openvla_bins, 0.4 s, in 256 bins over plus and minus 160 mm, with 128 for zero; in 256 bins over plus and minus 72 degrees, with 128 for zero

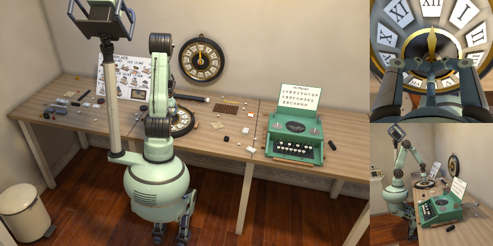R -98 -40 1764, 2 79 61, 67 44 -59, 0, tips 0 -8 128, 8 4 128, -7 3 127. Base. Camera 1858, -2 -80 -60

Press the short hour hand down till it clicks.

128 121 122 128 128 128 0 128 121 133 138 133 138 118 134 138 128 128 128
